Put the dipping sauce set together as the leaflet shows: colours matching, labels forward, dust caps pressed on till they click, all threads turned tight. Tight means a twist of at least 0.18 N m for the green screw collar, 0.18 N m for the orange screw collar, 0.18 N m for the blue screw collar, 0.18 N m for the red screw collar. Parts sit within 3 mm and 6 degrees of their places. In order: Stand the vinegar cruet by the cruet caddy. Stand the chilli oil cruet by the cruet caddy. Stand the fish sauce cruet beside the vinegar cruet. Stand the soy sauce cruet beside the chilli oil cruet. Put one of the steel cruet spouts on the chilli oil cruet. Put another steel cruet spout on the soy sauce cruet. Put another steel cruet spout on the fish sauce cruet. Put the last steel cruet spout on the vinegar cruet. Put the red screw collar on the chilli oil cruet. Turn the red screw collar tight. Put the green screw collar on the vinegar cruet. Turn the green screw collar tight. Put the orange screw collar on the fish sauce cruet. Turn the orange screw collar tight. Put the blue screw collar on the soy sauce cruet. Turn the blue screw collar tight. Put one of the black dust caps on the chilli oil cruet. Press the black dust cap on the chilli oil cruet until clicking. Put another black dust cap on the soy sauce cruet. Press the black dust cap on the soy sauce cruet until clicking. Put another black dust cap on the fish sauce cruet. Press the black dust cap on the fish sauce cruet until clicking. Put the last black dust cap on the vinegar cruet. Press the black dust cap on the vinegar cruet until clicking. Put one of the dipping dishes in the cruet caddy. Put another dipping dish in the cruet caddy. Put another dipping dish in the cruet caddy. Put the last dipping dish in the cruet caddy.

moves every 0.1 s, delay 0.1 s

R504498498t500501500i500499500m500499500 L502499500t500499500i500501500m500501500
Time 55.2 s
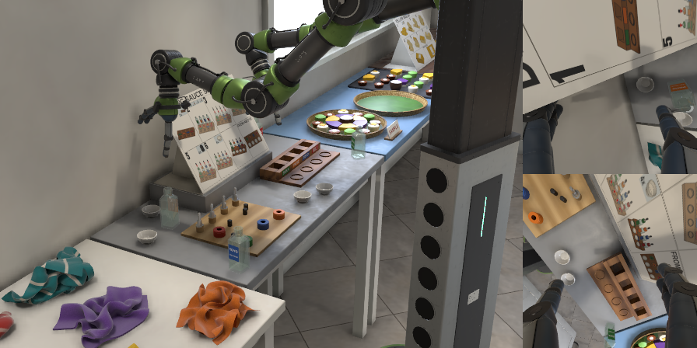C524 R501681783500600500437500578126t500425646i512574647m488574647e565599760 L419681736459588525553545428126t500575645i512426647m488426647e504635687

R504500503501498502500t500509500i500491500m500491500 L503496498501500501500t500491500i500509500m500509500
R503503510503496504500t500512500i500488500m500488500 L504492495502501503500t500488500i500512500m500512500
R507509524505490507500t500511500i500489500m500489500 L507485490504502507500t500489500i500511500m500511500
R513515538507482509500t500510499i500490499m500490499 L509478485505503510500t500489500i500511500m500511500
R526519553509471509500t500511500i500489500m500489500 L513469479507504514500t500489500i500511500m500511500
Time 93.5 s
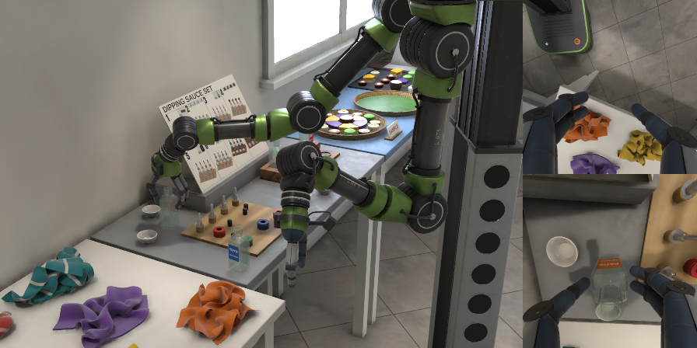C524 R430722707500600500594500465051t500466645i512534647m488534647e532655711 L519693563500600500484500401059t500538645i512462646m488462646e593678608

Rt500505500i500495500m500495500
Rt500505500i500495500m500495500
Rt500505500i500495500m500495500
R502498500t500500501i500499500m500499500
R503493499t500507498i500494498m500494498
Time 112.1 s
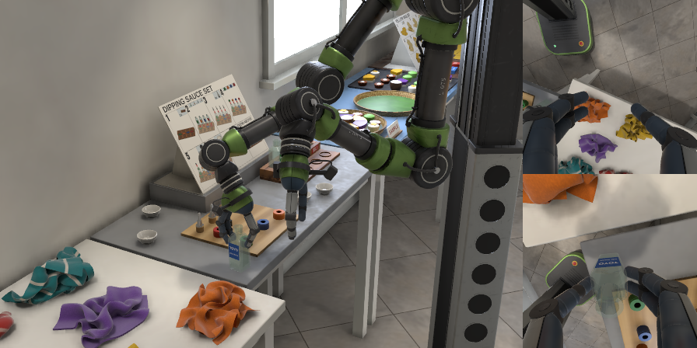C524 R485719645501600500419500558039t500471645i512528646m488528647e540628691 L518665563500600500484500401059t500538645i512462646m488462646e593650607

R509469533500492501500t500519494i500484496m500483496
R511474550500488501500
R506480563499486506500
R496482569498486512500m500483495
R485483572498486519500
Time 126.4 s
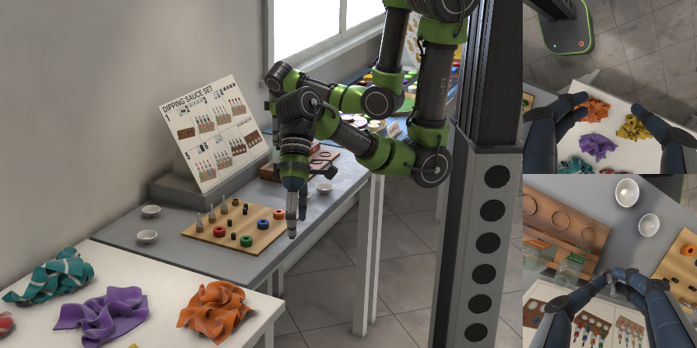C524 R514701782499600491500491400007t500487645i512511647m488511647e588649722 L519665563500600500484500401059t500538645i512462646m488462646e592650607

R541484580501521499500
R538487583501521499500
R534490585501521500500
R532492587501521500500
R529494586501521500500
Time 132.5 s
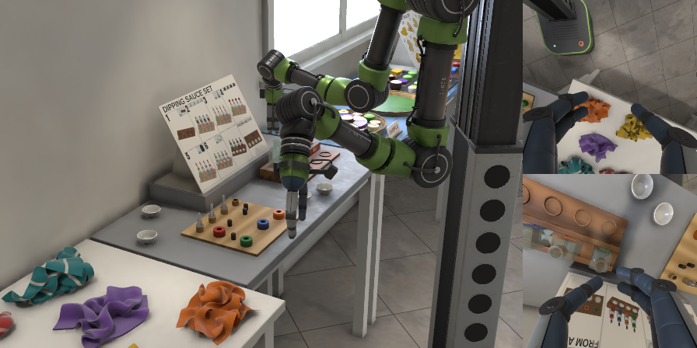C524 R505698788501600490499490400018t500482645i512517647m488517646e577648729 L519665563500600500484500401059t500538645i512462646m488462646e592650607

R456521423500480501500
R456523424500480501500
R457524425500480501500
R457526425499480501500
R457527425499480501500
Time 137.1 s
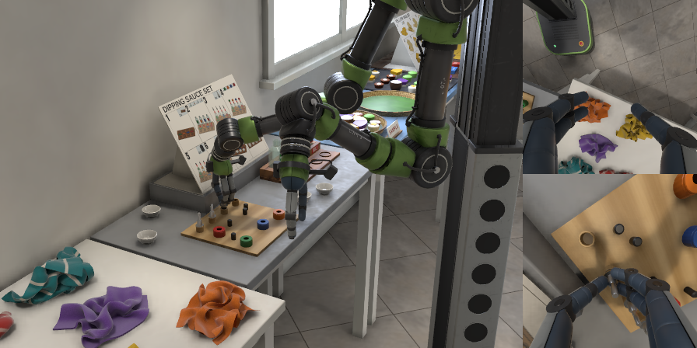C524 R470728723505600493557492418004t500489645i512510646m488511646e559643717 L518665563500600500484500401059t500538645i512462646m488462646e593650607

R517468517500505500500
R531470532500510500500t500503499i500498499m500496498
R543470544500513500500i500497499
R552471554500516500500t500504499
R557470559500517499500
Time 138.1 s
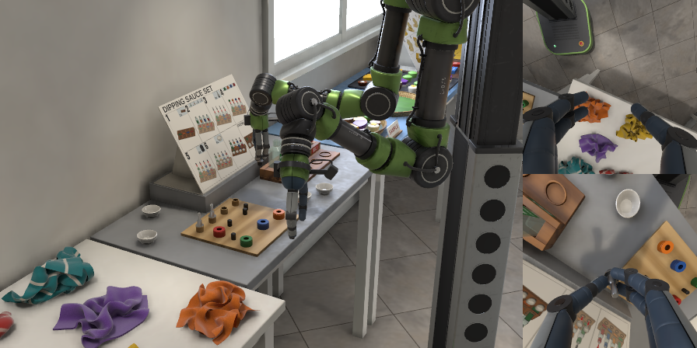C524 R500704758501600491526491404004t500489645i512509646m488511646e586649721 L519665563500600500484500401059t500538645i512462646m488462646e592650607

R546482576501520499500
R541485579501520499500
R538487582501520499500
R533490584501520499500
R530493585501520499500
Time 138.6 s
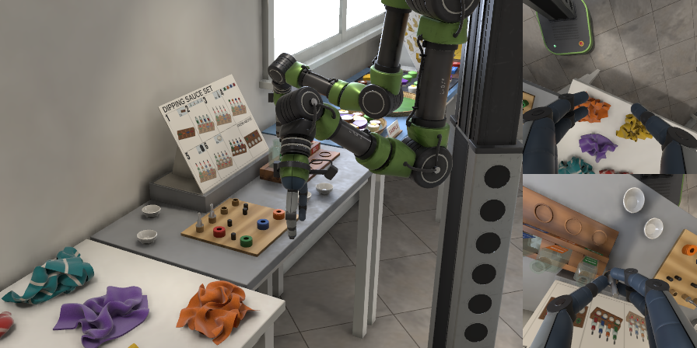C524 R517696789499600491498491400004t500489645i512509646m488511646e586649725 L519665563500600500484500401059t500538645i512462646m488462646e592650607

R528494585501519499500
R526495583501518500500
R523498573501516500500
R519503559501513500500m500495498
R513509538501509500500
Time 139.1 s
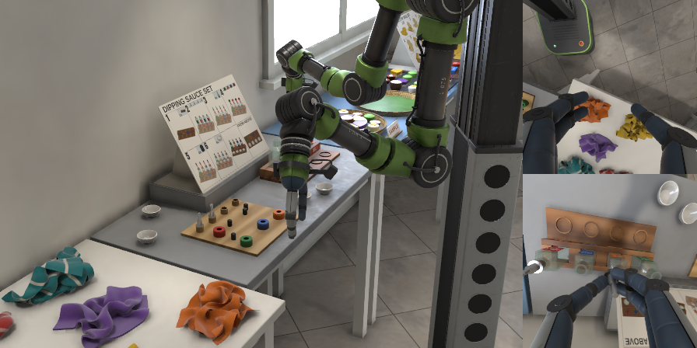C524 R528695826497600491470490405004t500489645i512509646m488511646e575644746 L518665563500600500484500401059t500538645i512462646m488462646e592650607

R507513520
R503511507
hold
hold
hold
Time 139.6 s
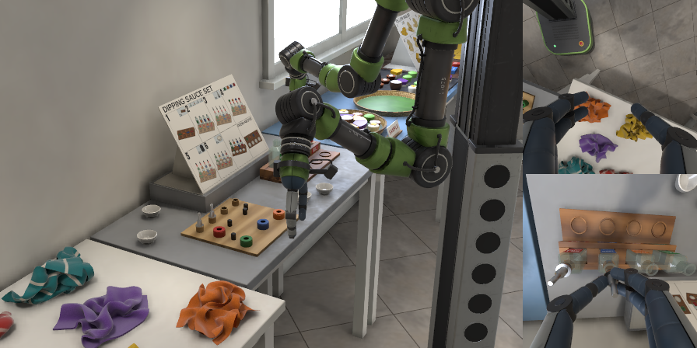C524 R530699833496600492464491407004t500489645i512509646m488510646e573642749 L519665563500600500484500401059t500538645i512462646m488462646e592650607

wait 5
R501499498
hold
hold
hold
R502498498
R503498498
R503501498
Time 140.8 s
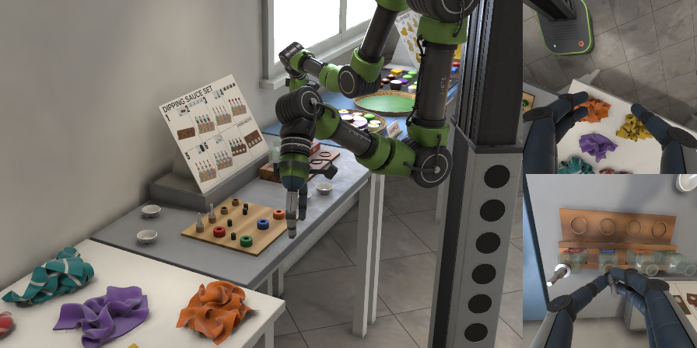C524 R530699833496600492464491407004t500489645i512509646m488510646e574643749 L519665563500600500484500401059t500538645i512462646m488462646e592650607

R502505498
R501510499
R501512499
R501512499
R501510499
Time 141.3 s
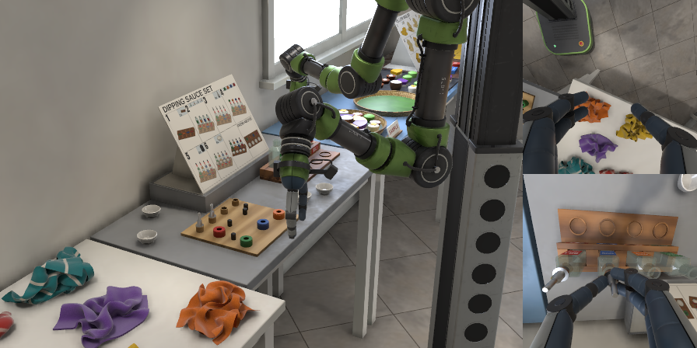C524 R530701833496600492464491407004t500489645i512509646m488510646e574643749 L519665563500600500484500401059t500538645i512462646m488462646e592650607

R501507499
hold
hold
hold
Rt500502499i500498499m500496498
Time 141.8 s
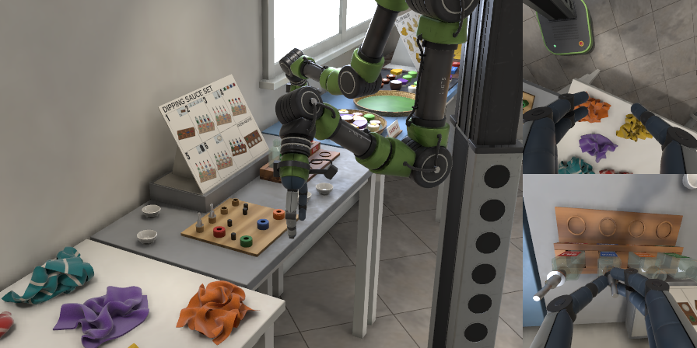C524 R530704833496600492464491407005t500488645i512510646m488511646e574643749 L519665563500600500484500401059t500538645i512462646m488462646e592650607

Rt500501500i500499500m500499500
Rt500499500i500501500m500501500
Rt500498500i500503500m500503500
Rt500497500i500504500m500504500
R501498499t500496500i500505500m500505500
R501492499t500495500i500505500m500505500
R501484499i500504500
R501472499
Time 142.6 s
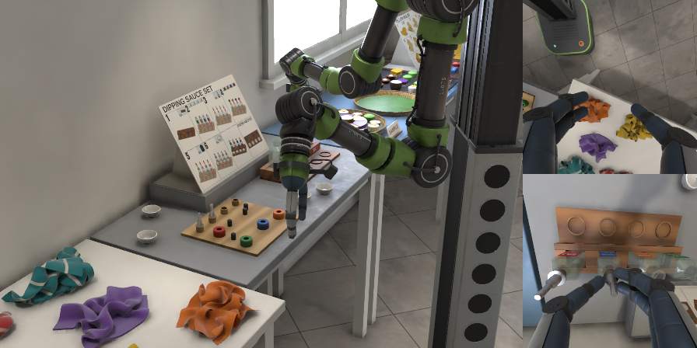C524 R530703833496600492464491407015t500483645i512515646m488516646e574643749 L519665563500600500484500401059t500538645i512462646m488462646e592650607

R500463499
R498463494500498500500t500499500
R494470487500496499500i500501500
R486485473499493499500
R477499459499490500500
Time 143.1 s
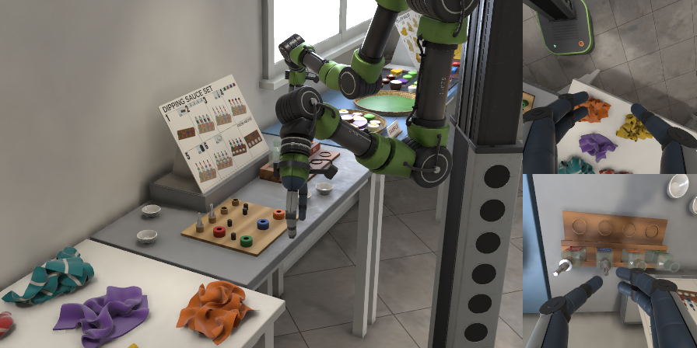C524 R528690829497600492468492406019t500481645i512517646m488518646e574643747 L519665563500600500484500401059t500538645i512462646m488462646e592650607

R467510444499486500500
R461516433500483500500
R458518427500481500500
R458518424500480500500
R457518424499480501500
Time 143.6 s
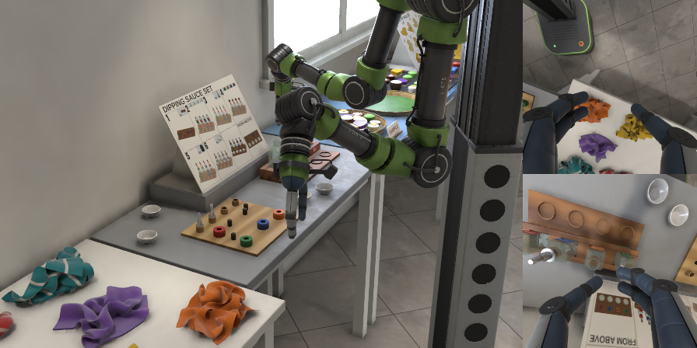C524 R515695806499600492487492401019t500481645i512517646m488518646e576646736 L518665563500600500484500401059t500538645i512462646m488462646e592650607

R457518424499480501500
R457519424499481501500
R456519424499481501500
R456520424499481500500
R456519425499480500500
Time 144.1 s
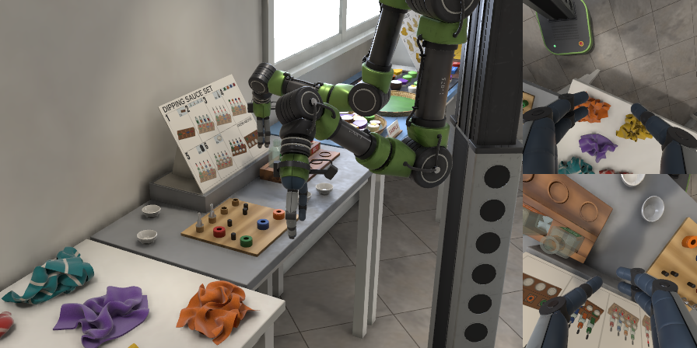C524 R496704771502600492518491402019t500481645i512517646m488518646e578648725 L519665563500600500484500401059t500538645i512462646m488462646e592650607

R456519425499480500500
R456518425499480501500
R456519424499480501500
R456518424499481501500
R456519424499481501500
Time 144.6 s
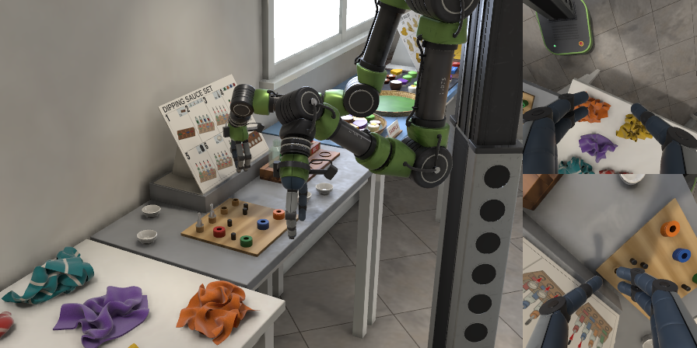C524 R479712739505600493545491411019t500481645i512517646m488518646e570647721 L519665563500600500484500401059t500538645i512462646m488462646e593650607

R456518426499481501500
R460516433499482501500
R466513442499485501500
R475509457499489501500
R483506471499493501500
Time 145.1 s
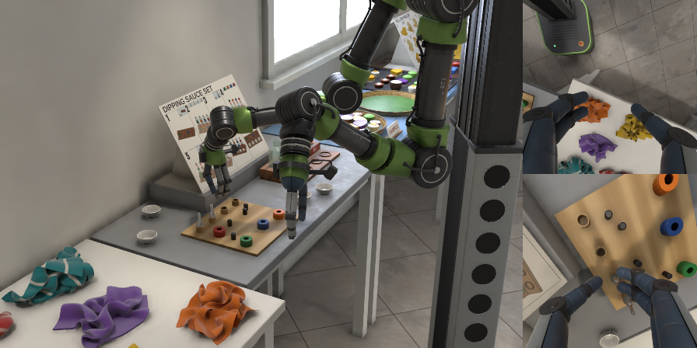C524 R465719714506600494563491423019t500481645i512517646m488518646e557642715 L518665563500600500484500401059t500538645i512462646m488462646e593650607

R491503485499496500500
hold
hold
R501499500500500501500
hold
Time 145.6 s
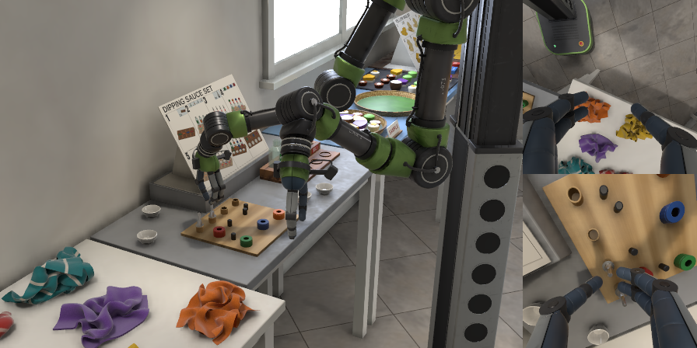C524 R461720708507600493567490427019t500481645i512517646m488518646e552640712 L519665563500600500484500401059t500538645i512462646m488462646e593650608

hold
R501499500500500500500
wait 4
R501500501
R501500502
hold
hold
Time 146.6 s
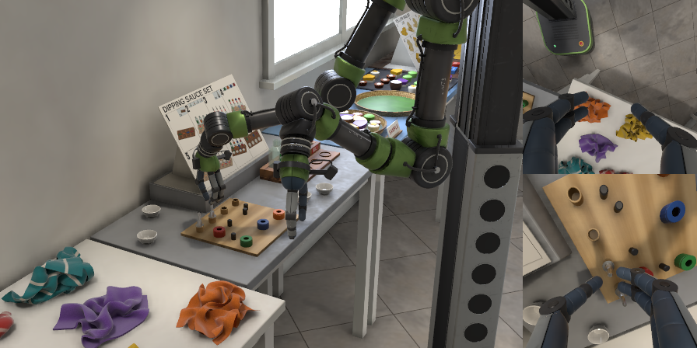C524 R461720708506600493567491427019t500481645i512517646m488518646e552640712 L519665563500600500484500401059t500538645i512462646m488462646e593650607

hold
R502505501
R502512501
R502520501
R501525500
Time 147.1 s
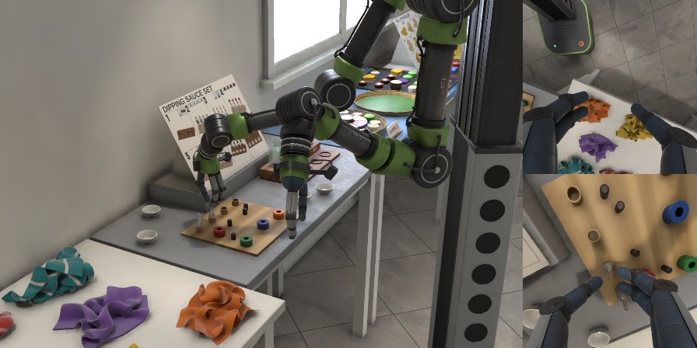C524 R461722709506600493567491427019t500481645i512517646m488518646e552640712 L519665563500600500484500401059t500538645i512462646m488462646e593650607

R501525500
R501522500
R501513500
hold
R501501501
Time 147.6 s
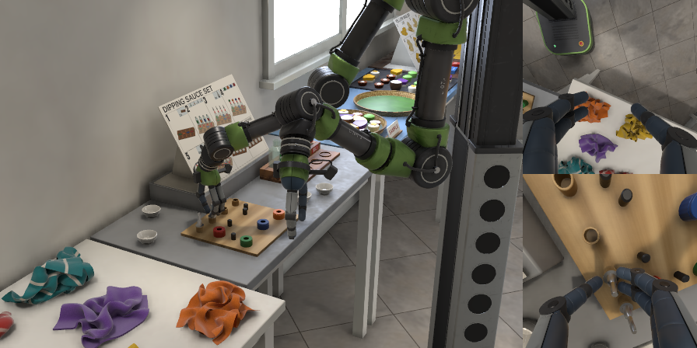C524 R461731709507600493567491427019t500481645i512517646m488518646e547637712 L518665563500600500484500401059t500538645i512462646m488462646e593650607

hold
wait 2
Rt500505500i500496500m500496500
hold
Rt500505500m500496500
Rt500505500i500496500m500495500
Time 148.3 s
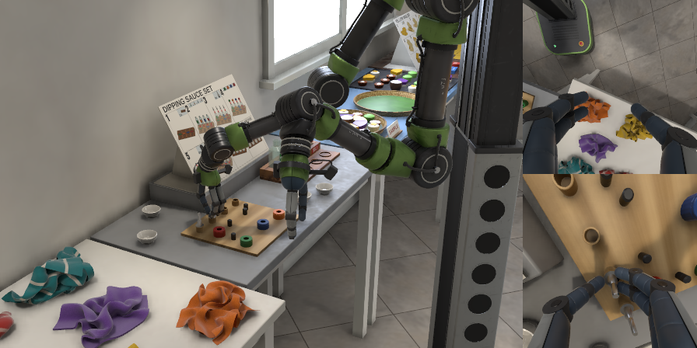C524 R461731709506600493567491427011t500486645i512514646m488514646e547637712 L519665563500600500484500401059t500538645i512462646m488462646e593650607

Rt500505500i500496500
Rt500505500i500496500m500501500
Rt500501499i500499499m500499499
Rt500504497i500497498m500496498
R501495500t500505497i500496498
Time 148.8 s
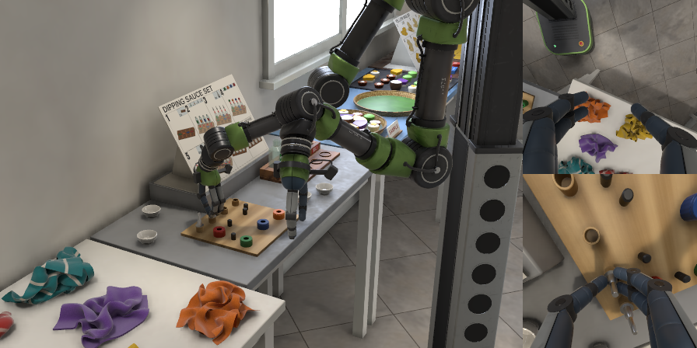C524 R461731709506600493567491427008t500488646i512513647m488513646e547637712 L519665563500600500484500401059t500538645i512462646m488462646e593650607

R501489500t500503499i500497499m500497500
R501480500m500498500
R503474501
R506469508500502500500
R511468518500505500500t500503499m500498499
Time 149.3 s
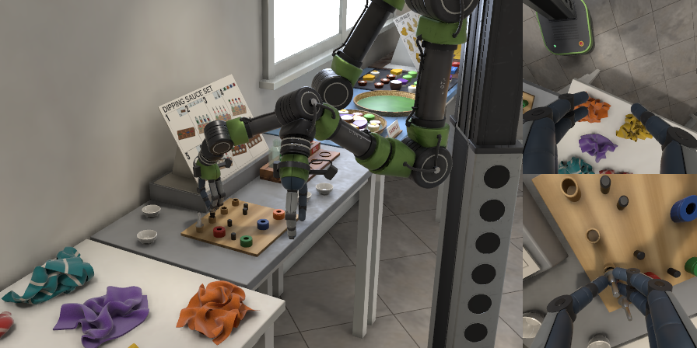C524 R461725709506600493567491427005t500490645i512512646m488511646e550639712 L519665563500600500484500401059t500538645i512462646m488462646e593650608

R521470535500509500500
R530473549500513500500t500504499i500497500m500497499
R537474561500517500500i500497499
R541473567500519500500
R543473570500519500500i500496499m500496499
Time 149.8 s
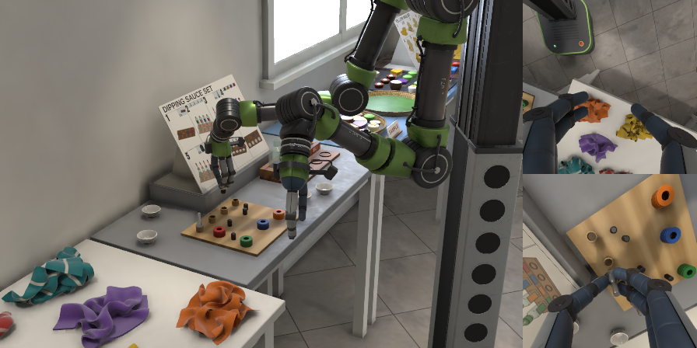C524 R471713726504600492555491417004t500490645i512512646m488511646e562644717 L519665563500600500484500401059t500538645i512462646m488462646e593650607

R543473572500519499500t500504498
R543475572501520499500
R543477573501520499500
R544479573501520499500
R545481574501520500500
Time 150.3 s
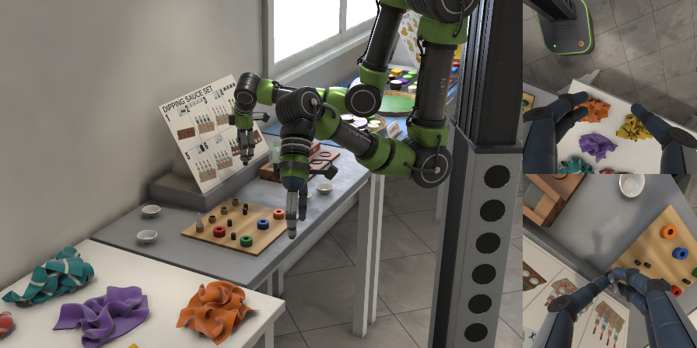C524 R489702759502600491527491404004t500490645i512512647m488510646e576648724 L519665563500600500484500401059t500538645i512462646m488462646e593650607

R545483575501521500500
R546486575500521500500
R545488575500521499500
R545490575500521499500
R544491574501520499500
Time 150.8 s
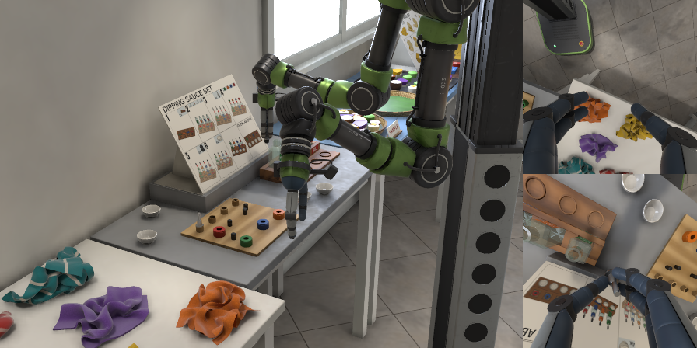C524 R506696790499600490497490401004t500490645i512512647m488510646e578648730 L519665563500600500484500401059t500538645i512462646m488462646e592650607

R542492571501519499500
R536496561501516499500
R529502549501513499500
R519509531501509500500
R511512517
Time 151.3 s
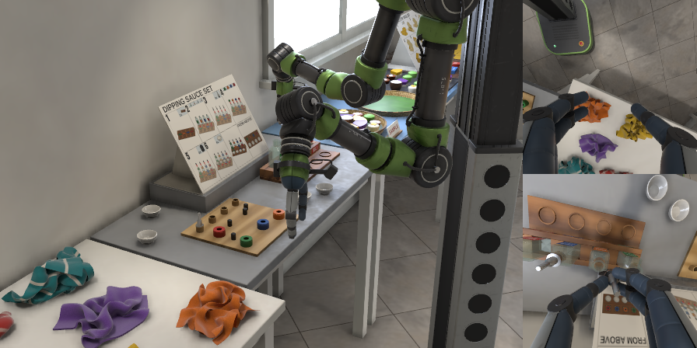C524 R519696814498600491476490403004t500490645i512512647m488510646e575646739 L519665563500600500484500401059t500538645i512462646m488462646e592650607

R505510506501502500500
hold
hold
hold
R501500499
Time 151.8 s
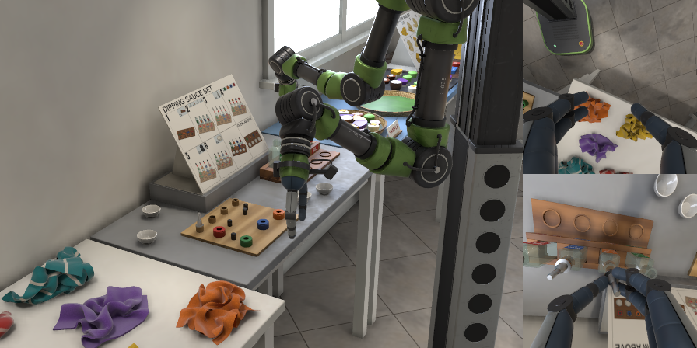C524 R520699816498600491474491404004t500490645i512512647m488510646e575645740 L519665563500600500484500401059t500538645i512462646m488462646e592650607

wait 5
R501499499
hold
hold
R501500499499500500500
R501501499498500500500
R501504499
R501506499
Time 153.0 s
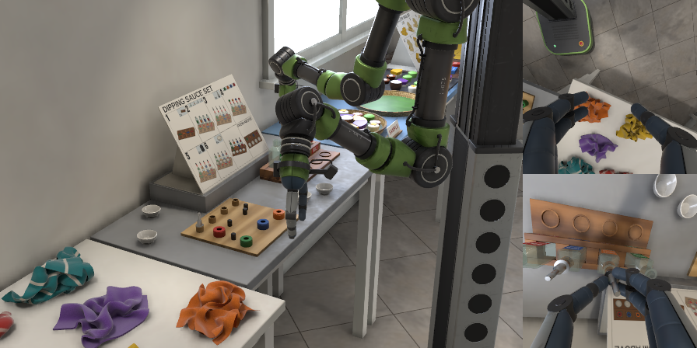C524 R520699816498599490474490404004t500490645i512512647m488510646e575645740 L519665563500600500484500401059t500538645i512462646m488462646e592650607

R501509500
R501510500
R501510500
R501509499
hold
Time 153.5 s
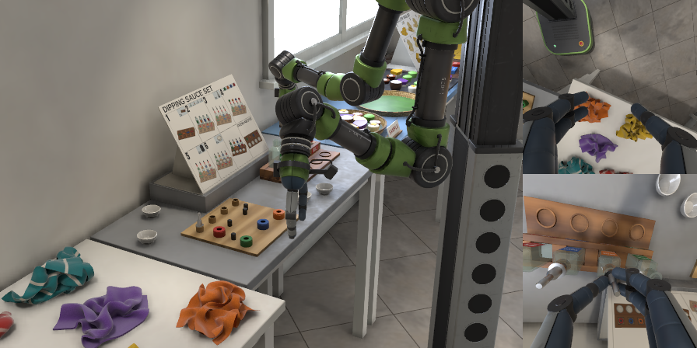C524 R521703816498599490474489404004t500490645i512512647m488510646e575645740 L519665563500600500484500401059t500538645i512462646m488462646e592650607

hold
hold
hold
Rt500502499i500498499m500498499
Rt500501500i500499500m500499500
Rt500498500i500502500m500502500
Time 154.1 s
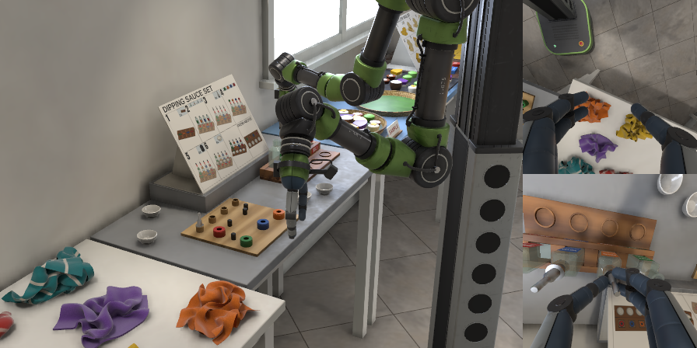C524 R520704816498599490474490404004t500490645i512512647m488510646e575645740 L519665563500600500484500401059t500538645i512462646m488462646e592650607

Rt500497500i500503500m500503500
Rt500496500i500505500m500505500
Rt500494500i500505500m500506500
R501493500i500503500
R501485500t500496500
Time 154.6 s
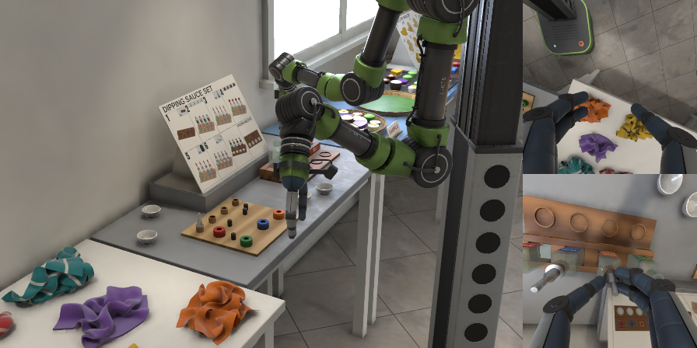C524 R520704816498599490474490404014t500485645i512517647m488516646e575645740 L519665563500600500484500401059t500538645i512462646m488462646e592650607

R501472500
R500463498500499500500
R498463494500498500500
R494470487500495500500
R487485475500491500500
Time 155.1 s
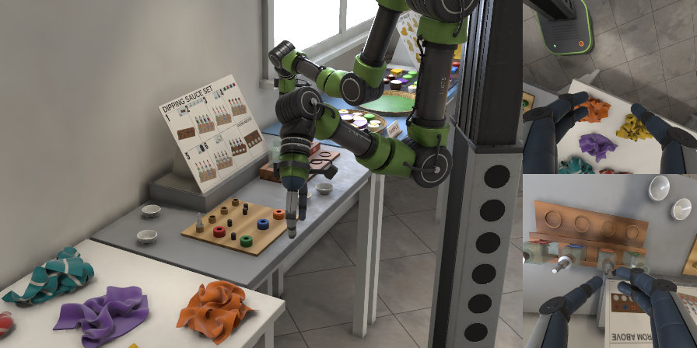C524 R520691814498599490476490403019t500482645i512517647m488517646e575645740 L519665563500600500484500401059t500538645i512462646m488462646e592650607

R478499461500486500500
R469510446500480500500
R463515435500476500500
R459517428500473500500
R458518425500472500500
